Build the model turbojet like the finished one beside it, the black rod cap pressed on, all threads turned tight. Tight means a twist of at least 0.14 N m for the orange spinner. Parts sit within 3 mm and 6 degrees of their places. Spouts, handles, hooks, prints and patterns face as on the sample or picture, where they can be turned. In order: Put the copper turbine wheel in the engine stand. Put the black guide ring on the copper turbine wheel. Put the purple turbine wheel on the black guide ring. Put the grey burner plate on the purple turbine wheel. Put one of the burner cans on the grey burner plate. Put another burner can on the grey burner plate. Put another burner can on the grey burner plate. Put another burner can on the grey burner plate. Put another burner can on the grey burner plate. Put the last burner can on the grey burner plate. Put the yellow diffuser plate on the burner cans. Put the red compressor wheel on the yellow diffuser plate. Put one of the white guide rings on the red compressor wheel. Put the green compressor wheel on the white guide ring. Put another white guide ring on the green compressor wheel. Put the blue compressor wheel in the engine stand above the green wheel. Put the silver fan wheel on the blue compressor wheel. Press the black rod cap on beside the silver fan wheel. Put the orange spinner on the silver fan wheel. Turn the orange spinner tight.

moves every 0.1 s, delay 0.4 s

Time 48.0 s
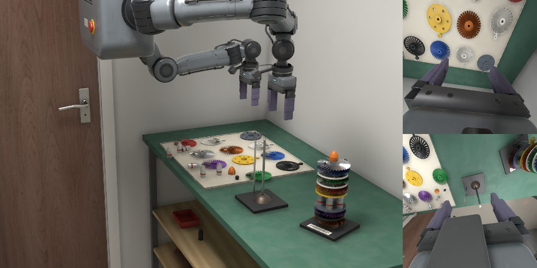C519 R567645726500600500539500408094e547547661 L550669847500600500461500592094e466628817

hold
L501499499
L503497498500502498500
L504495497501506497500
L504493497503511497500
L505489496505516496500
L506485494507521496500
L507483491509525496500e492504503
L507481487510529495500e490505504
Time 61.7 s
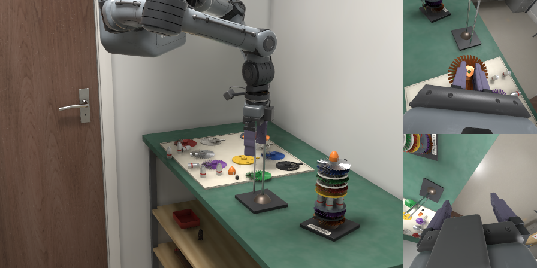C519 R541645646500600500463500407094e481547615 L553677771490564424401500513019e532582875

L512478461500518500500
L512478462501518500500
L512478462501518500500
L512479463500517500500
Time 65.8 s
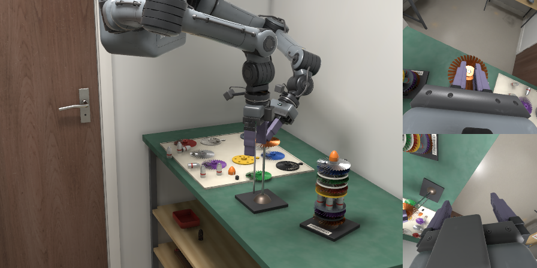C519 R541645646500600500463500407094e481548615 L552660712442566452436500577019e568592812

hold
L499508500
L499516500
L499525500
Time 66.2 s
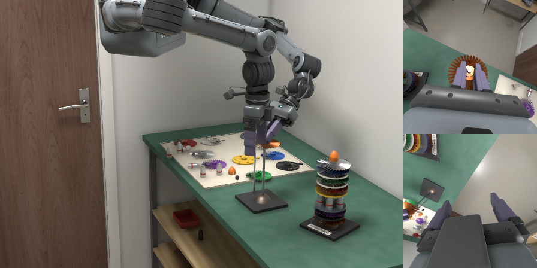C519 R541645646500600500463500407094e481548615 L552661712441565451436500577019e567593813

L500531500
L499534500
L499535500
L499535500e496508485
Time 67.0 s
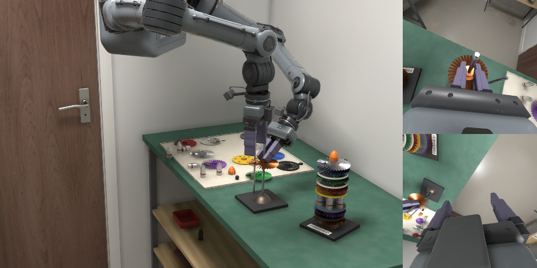C519 R541645646500600500463500407094e481548615 L552680712441564451436500577019e564600807

L499533500e493508478
L499528501e494507481
L499520500500500500515
L499511500
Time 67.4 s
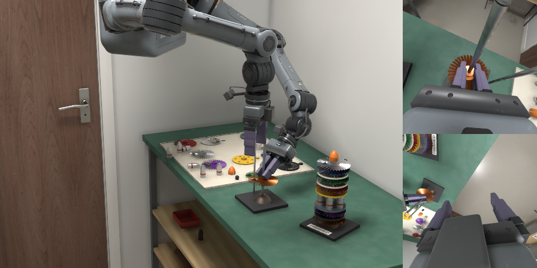C519 R541645646500600500463500407094e481547615 L552695712441564451436500577019e564601799

hold
hold
hold
L501500500
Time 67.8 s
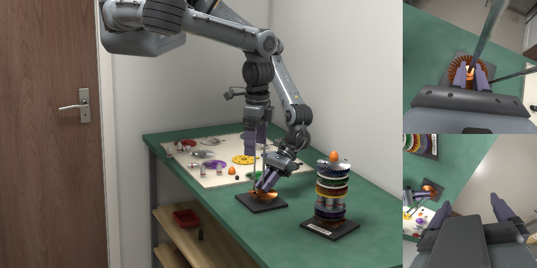C519 R541645646500600500463500407094e481547615 L552706712441564451436501577019e561604791

hold
hold
hold
L506495504
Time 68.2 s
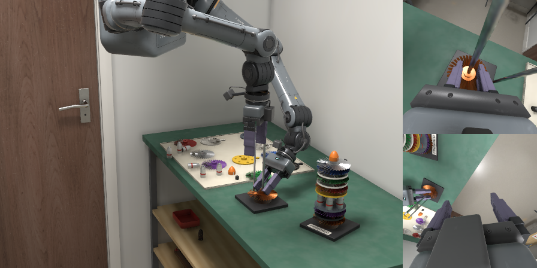C519 R541645646500600500463500407094e481547615 L552706712441564451436500577034e560604791

L512491510e510488509
L521487522500497500500e514484522
L525485533501494500500e512485536
L524491542500489500500e507491550
L520499546500484501500
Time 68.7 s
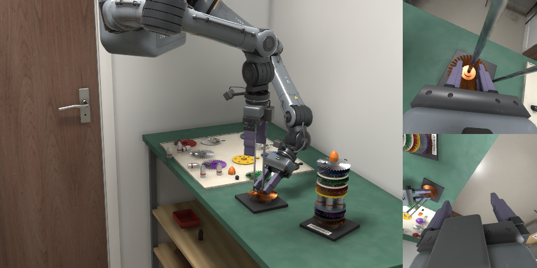C519 R541645646500600500463500407094e481547615 L553706712441564451436500577034e561604791

L517503550500482501500
L517503549500482500500
L518503549500482500500
L518503549499482500500
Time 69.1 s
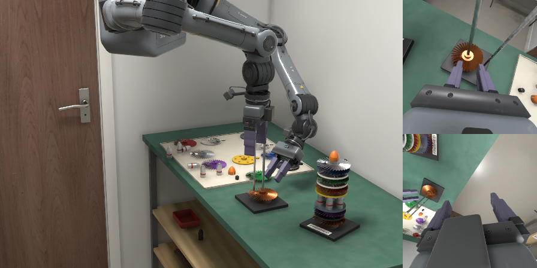C519 R541645646500600500463500407094e481547615 L563700726446565446429500571034e565598806

L518503550499482500500
L518504550500482500500
L518504550500482500500
L518504550500482500500
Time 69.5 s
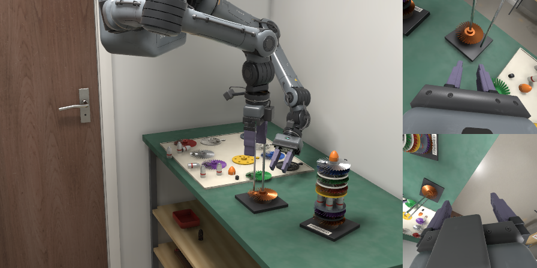C519 R541645646500600500463500407094e481547615 L570702748463565433413500549034e561597832

L517504548500483500500
L516505544500484500500
L511509530500489500500
L505512515500494500500
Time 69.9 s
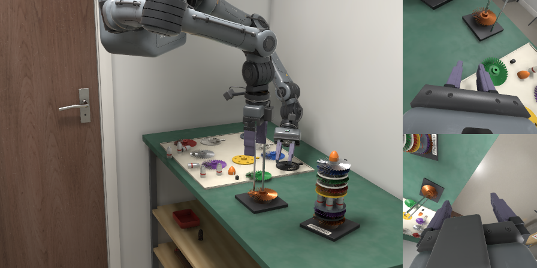C519 R541645646500600500463500407094e481547615 L578703770483564425403500523034e552595850

L502508503
hold
hold
hold
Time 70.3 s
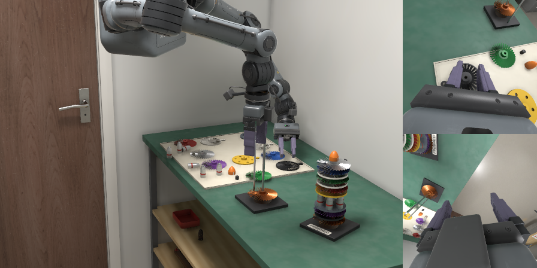C519 R541645647500600500463500407094e481547615 L585706789499565424400500500034e545594859

L500505500
L500511500
L500513499
L500512499
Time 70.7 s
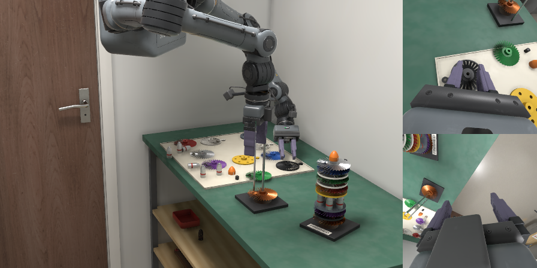C519 R541645646500600500463500407094e481547615 L585708790501564423400500498034e544596858

L500507500
hold
hold
L500500500500500500466
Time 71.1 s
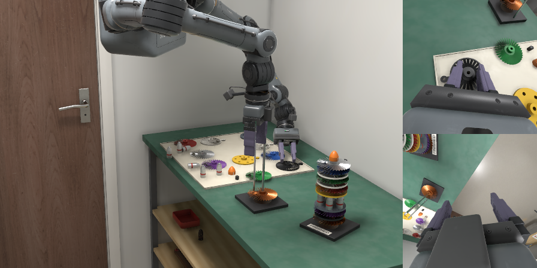C519 R541645646500600500463500407094e481547615 L585711790501564423400500499034e544599856

L500500500
hold
hold
hold
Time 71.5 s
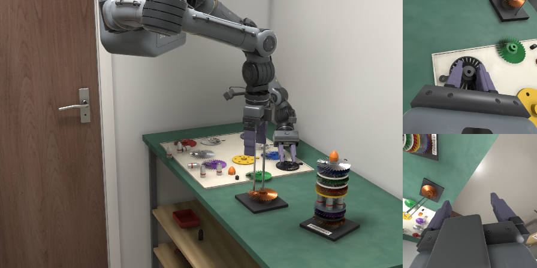C519 R541645646500600500463500407094e481547615 L585713790501564423400500499034e544600855

hold
L500498500
L501492499500499500500
L503484496500497500500
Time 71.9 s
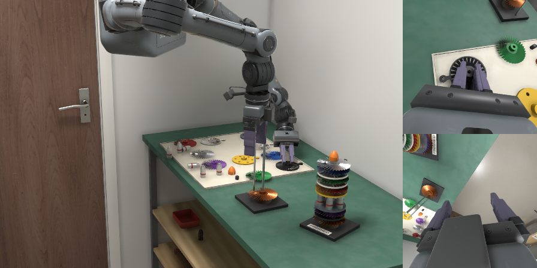C519 R541645646500600500463500407094e481547615 L585713789501564423400500499020e544600855

L509476487500492500500
L514471479500487500500
L516468474500484500500
L518466472500482500500
